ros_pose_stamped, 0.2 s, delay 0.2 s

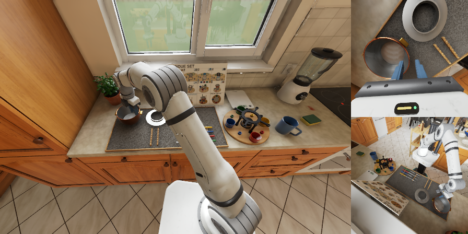R 499 480 128, 0 0 -100, -50 -87 0, 31. Base. Camera 1 161 687, 66 9 -75, 13 -99 0
pose: {position: {x: 0.4994, y: 0.4800, z: 0.1280}, orientation: {x: 0.966, y: -0.257, z: 0.001, w: 0.000}}
gripper: {position: 0.0307}
base: {forward: 0.0000, left: 0.0000, turn_left: 0.000}

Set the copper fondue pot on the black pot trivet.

pose: {position: {x: 0.4980, y: 0.4823, z: 0.1056}, orientation: {x: 0.966, y: -0.257, z: 0.001, w: 0.000}}
base: {forward: 0.0001, left: 0.0000, turn_left: 0.000}
